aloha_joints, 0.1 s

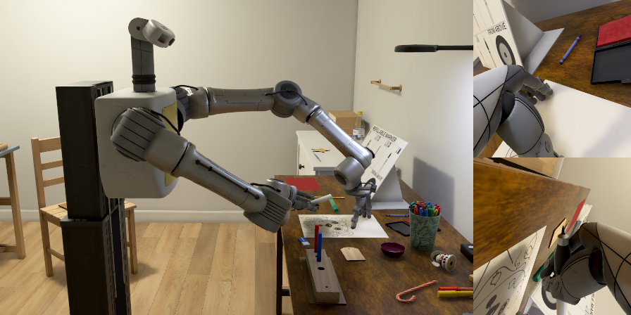R joints 60 -1 -91 73 -16 -38 5, 580 327 47, 91 20 -36, -27 95 -16, 0, tips 18 46 132, 25 56 135, 7 54 134, -11 60 131. L joints 90 36 -122 61 -102 60 -65, 741 284 14, 1 2 -100, -52 -86 -3, 104, tips 9 9 133, 25 -112 135, 7 -113 135, -11 -113 131. Torso joints 674. Base. Camera 368 -1306 622, -4 97 -23, 100 4 -1
[1.565, 0.622, -2.133, 1.069, -1.786, 1.054, -1.136, 1.00, 0.009, 0.009, 0.133, 0.025, -0.112, 0.135, 0.007, -0.113, 0.135, -0.011, -0.113, 0.131, 1.046, -0.026, -1.595, 1.272, -0.282, -0.662, 0.094, 0.00, 0.018, 0.046, 0.132, 0.025, 0.056, 0.135, 0.007, 0.054, 0.134, -0.011, 0.060, 0.131, 0.674, 0.000, 0.000, 0.000]

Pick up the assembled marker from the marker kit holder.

[1.554, 0.618, -2.135, 1.062, -1.790, 1.045, -1.134, 1.00, 0.010, 0.006, 0.133, 0.025, -0.112, 0.135, 0.006, -0.116, 0.135, -0.011, -0.113, 0.131, 1.046, -0.021, -1.594, 1.270, -0.282, -0.655, 0.094, 0.00, 0.018, 0.054, 0.129, 0.023, 0.050, 0.132, 0.007, 0.052, 0.133, -0.011, 0.060, 0.130, 0.673, 0.000, 0.000, 0.000]
